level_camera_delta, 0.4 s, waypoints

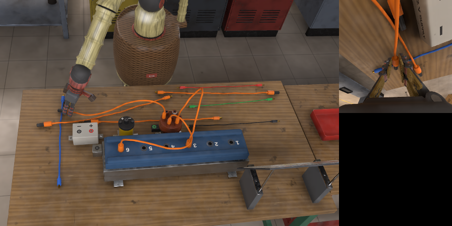R -313 1401 1085, -27 96 6, -25 -1 -97, 21. Base. Camera 2262, 9 78 62, 99 -11 0

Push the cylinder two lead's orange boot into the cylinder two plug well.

R529357471500454516479 B500500500
